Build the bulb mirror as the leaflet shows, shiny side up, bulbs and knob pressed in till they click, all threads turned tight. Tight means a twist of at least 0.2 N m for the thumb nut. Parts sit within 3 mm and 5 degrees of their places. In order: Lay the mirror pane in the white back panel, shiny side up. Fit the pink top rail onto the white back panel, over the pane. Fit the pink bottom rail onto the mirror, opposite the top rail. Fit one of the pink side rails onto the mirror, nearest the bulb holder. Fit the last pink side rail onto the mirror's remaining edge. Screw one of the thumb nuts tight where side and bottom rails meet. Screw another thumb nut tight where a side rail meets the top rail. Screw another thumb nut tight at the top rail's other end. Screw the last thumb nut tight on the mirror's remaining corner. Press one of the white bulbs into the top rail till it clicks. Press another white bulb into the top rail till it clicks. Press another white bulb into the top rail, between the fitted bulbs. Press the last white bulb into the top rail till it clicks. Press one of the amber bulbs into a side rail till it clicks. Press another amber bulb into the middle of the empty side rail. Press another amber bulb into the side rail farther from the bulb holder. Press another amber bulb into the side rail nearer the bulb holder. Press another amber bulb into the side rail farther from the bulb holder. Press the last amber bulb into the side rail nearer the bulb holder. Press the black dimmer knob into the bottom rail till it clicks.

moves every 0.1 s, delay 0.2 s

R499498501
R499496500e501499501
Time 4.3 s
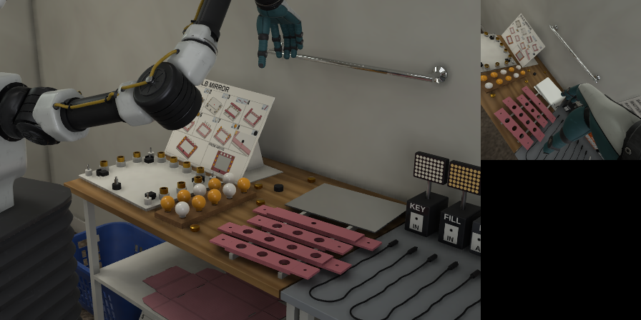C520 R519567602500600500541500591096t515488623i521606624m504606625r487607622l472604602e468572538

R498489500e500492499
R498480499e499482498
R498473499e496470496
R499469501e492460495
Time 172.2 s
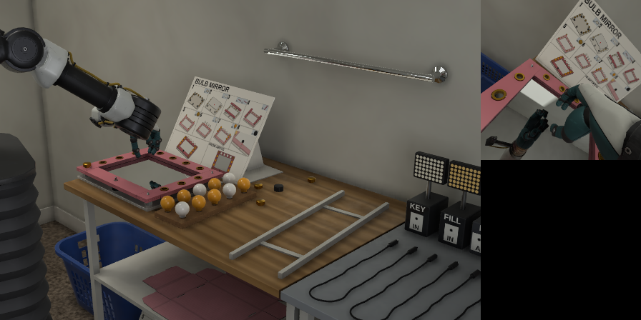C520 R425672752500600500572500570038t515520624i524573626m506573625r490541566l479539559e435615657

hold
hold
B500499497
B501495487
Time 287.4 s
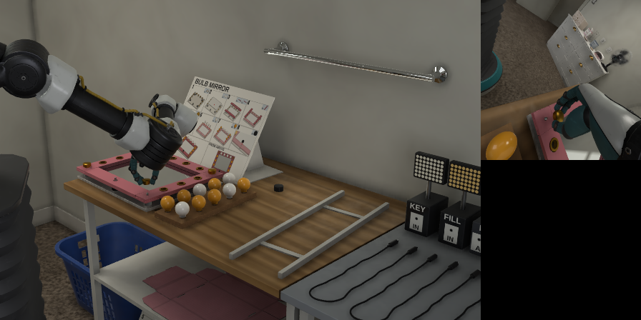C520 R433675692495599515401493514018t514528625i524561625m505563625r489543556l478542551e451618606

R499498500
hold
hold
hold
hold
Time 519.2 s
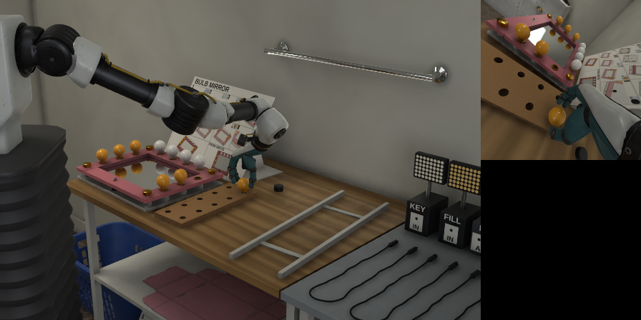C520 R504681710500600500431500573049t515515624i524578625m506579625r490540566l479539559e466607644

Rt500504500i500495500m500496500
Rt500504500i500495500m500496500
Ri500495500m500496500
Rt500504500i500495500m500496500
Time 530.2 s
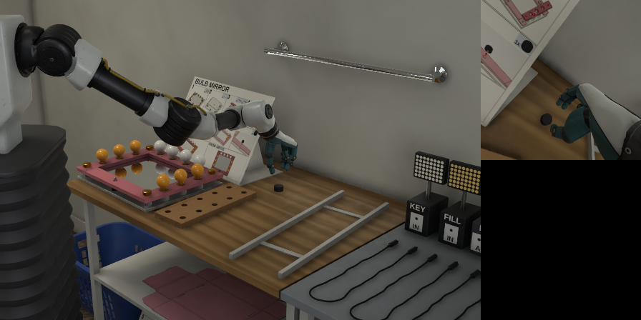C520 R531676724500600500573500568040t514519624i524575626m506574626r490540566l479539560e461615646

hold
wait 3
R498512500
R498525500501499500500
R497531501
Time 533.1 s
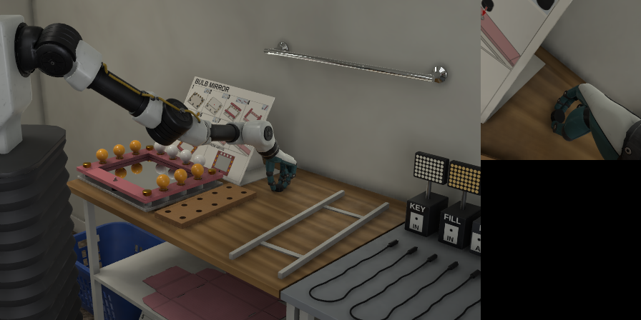C520 R531691724500600500573500569023t515526624i524563625m507565625r490540563l479539558e454619657

Rr500500497l500500498
hold
Rr500501497l500500498
R498497498
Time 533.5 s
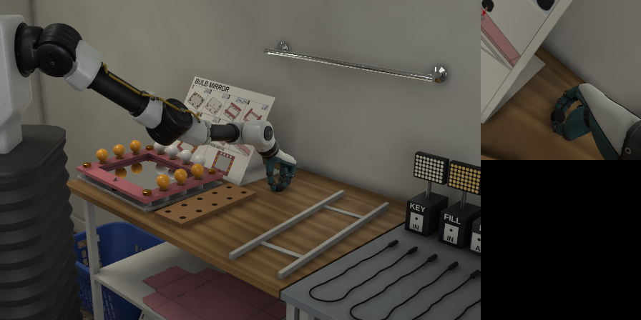C520 R531691724500600500573500569023t515526624i524563625m506565625r490540560l479540555e454619657

R497497498r500501498l500501498
hold
hold
Rr499501499l500501499
hold
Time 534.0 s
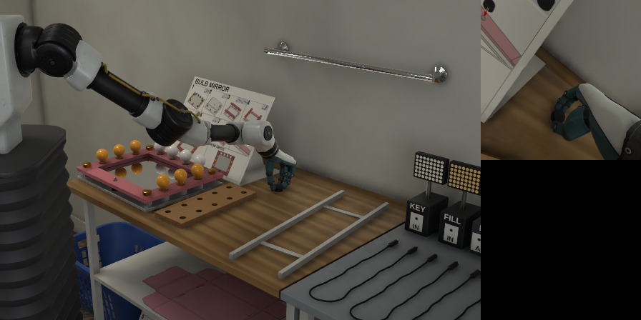C520 R531690724500600500573500569023t515526624i524563625m506565625r490541557l478540552e455619656

R498496499
R499492499t500512497r500502499
R499485498
R499473498
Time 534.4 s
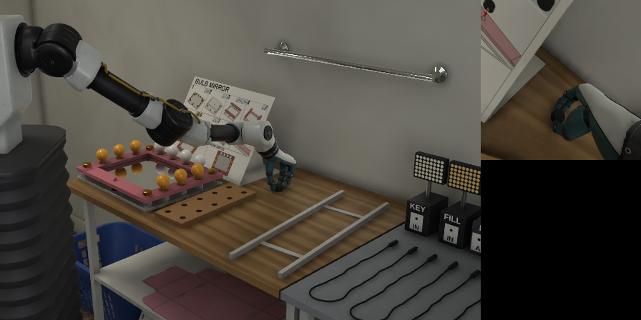C520 R531690724500600500573500569023t515526624i524563625m506565625r490542556l478541551e455619656

R498462498
R496454499t500513497i499494499
R492452499500499500500t501515496m500492497
R476460498500496500500t501516496i498493498m500491497
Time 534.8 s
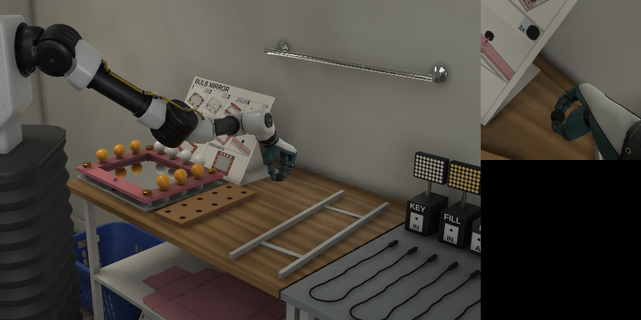C520 R531679724500600500573500569023t515526624i524563625m506565625r490543556l478541551e458617649

R458471498500493500500t501517495i498492497
R441484498500490501500
R432492499500488501500
R428498499499487501500
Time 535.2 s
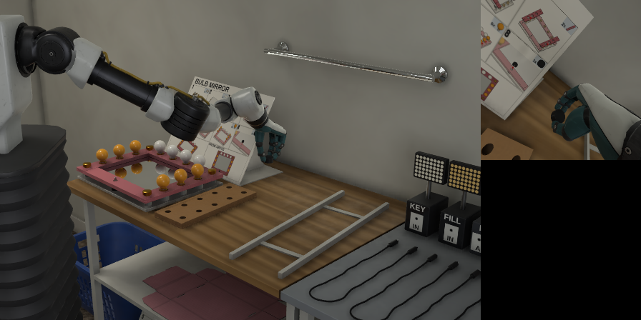C520 R517665723501600501567499575022t515527624i523563625m506565626r490543556l478541551e469605630

R428500501500487501500
R428499502500486501500
R430499502500485501500
R429499502500482501500
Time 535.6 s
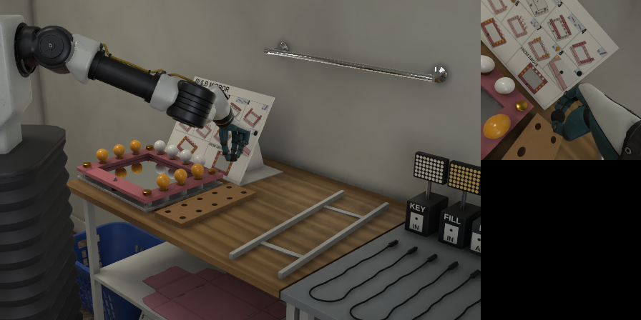C520 R492665723501600500554499584022t515527624i523563625m506565626r490543556l478541551e472598624

R429499502500480501500
R429498501500477501500
R430498499500475501500
R431499497500473500500
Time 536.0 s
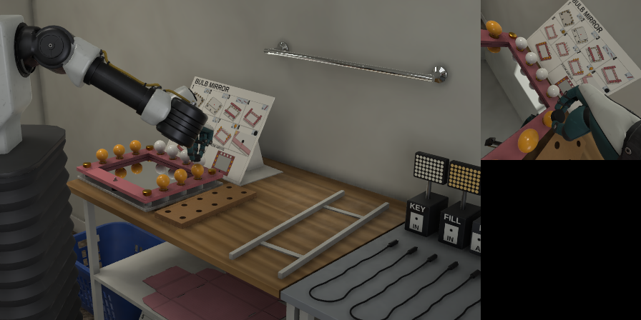C520 R460665723500600500527500596022t515527624i523563625m506565626r490543556l478541551e463613619

R430499496500472500500
R430499495499471500500
R430499496499471500500
R432502497500472500500
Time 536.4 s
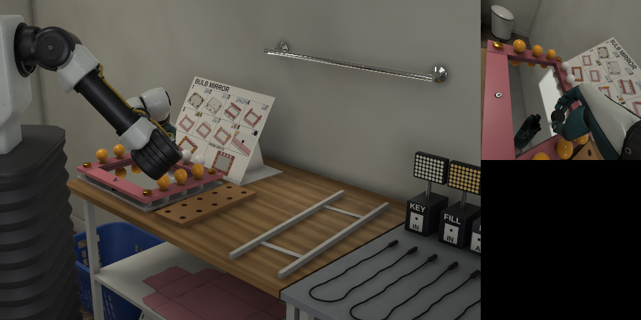C520 R436665721500600501494500600022t515527624i523563625m506565626r490543556l478541551e451627618

R434506499500474501500
R452515500500481501500
R471523500500489500500
R489523499499495500500
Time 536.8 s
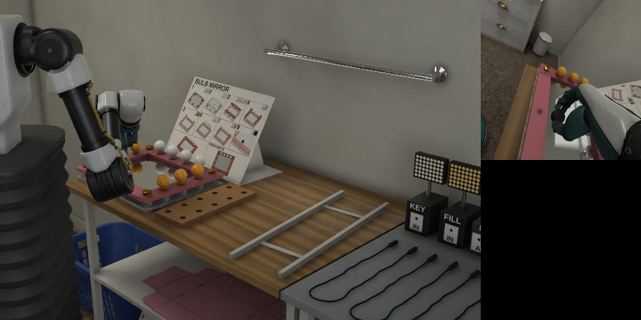C520 R409667720500600501459499591022t515527624i523563625m506565626r490543556l478541551e421646624

R496515500
R499507500
R499502500
hold
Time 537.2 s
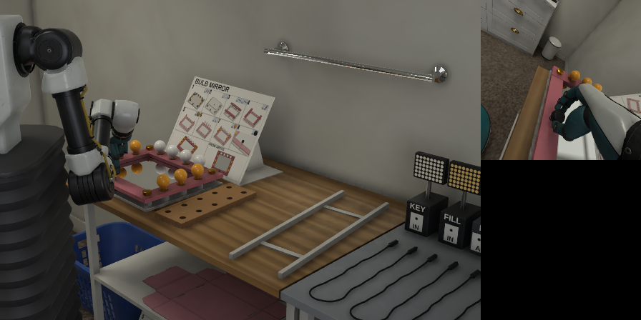C520 R405675720500600500452500588022t515527624i523563625m506565626r490543556l478541551e410649625

hold
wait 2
R500499502
R500500502
hold
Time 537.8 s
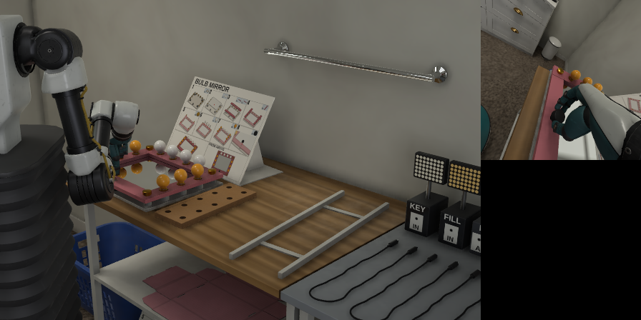C520 R405675720500600500453500588022t515527624i523563625m506565626r490543556l478541551e409649625

hold
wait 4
R499502501
R498505502
R498505501t500517496i499493498m500490496
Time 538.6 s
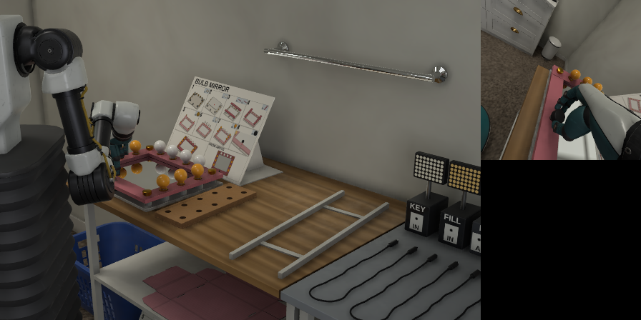C520 R405675720500600500453500588022t515527624i523563625m506565626r490543556l478541551e409649625

R499502500
R500501500
R500500501
R499500501
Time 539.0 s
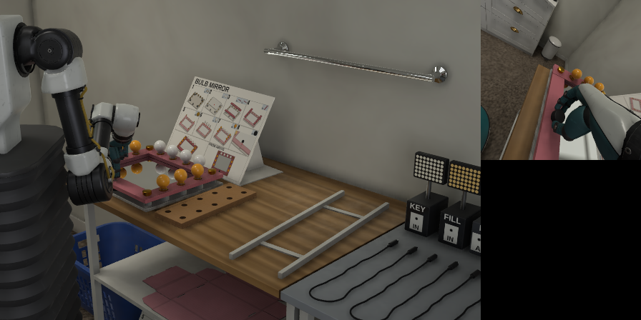C520 R405677720500600500453500588022t514527624i524562625m506565626r490543556l478541551e409649625

R497499501
R497499500
R498499499
hold
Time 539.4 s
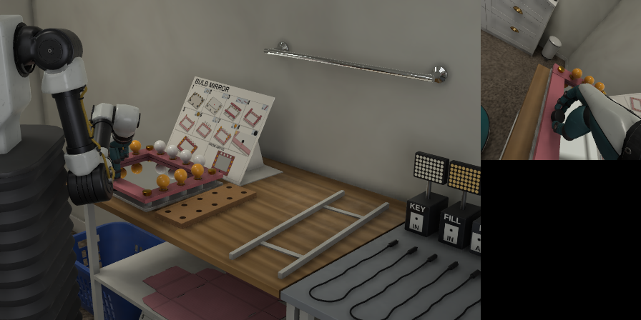C520 R405678721500600500453500588022t514527624i524562625m506565626r490543556l478541551e408649625

R500500499
R500501500
R500502501
R499501501
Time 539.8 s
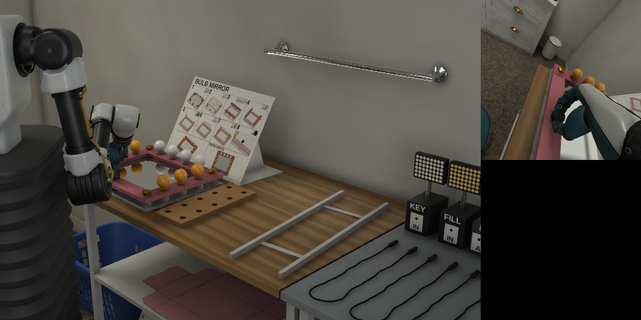C520 R405678720500600500453500588022t514527624i524562625m506565626r490543556l478541551e408649624

hold
hold
Rt502521493i498491497m500488495
Rt504533487i498485495m500482492r500499501
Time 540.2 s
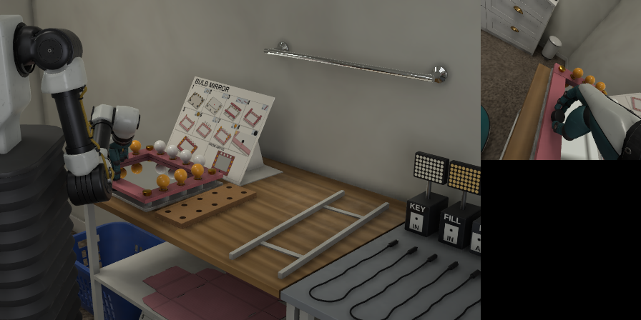C520 R405679720500600500453500588022t514527624i524562625m506565626r490543556l478541551e408649624

Rt505539482i497482493m499480490
Rt505539482i497481493m499478490
R499504500r500501499
R499509501m500478489
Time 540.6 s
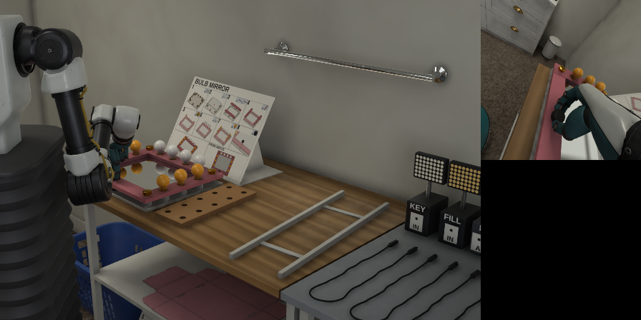C520 R405679720500600500453500588020t515528624i524562625m505565626r490542557l478541551e408649624

R499512501t503532487i497485494m500481491l500501499
R500514501t502532487m501482492
Rt502534485i497483494m503482492
Rt503538483i497481493
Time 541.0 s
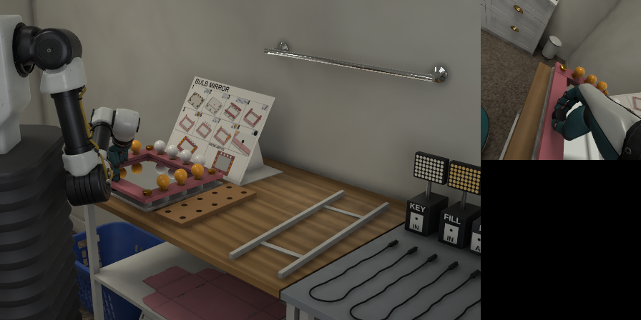C520 R405681720500600501453499588018t517528624i523561625m503562624r490543556l478542551e408649624

R499506500
R499501500
R499497500m500481491
R499493500
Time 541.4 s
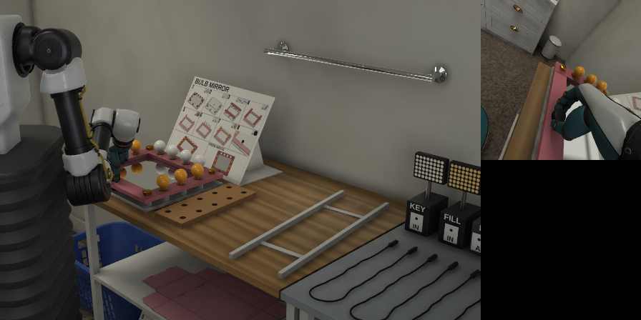C520 R405681721500600500453500588019t518528624i524561625m505563625r490543556l478542550e408649624

R499492500
hold
hold
Rt501529488i497485494m502484492
Rt500510497i499495498m501495498
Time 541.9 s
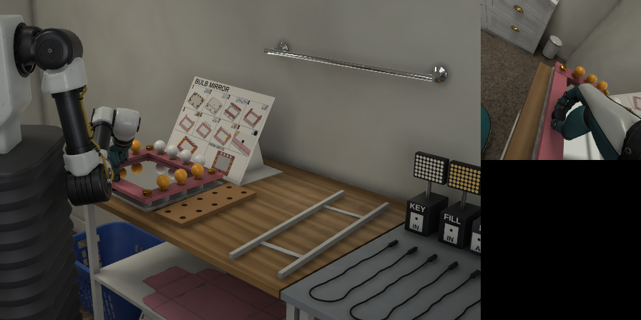C520 R405681720500600499453500588019t518529624i524562625m502563625r490543556l478542550e408649624

Rt500499500i500501500m500501500
Rt500497500i500503500m500503500
Rt500496500i500505500m499505500
Rt498492500i500513500m501512500r500498504l500500503
Rt497492500i500511500m502509500l500499504
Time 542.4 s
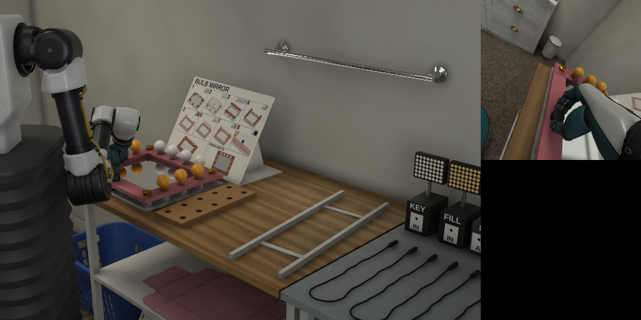C520 R405679721500600500453500588024t518525625i524564626m502564625r490543556l478542550e408649624

Rt497495500i500507500m503506500r500498507l501497506
Rt498500500i500501500m503501500l502496504
Rr500500502l501498504
Rr500500502
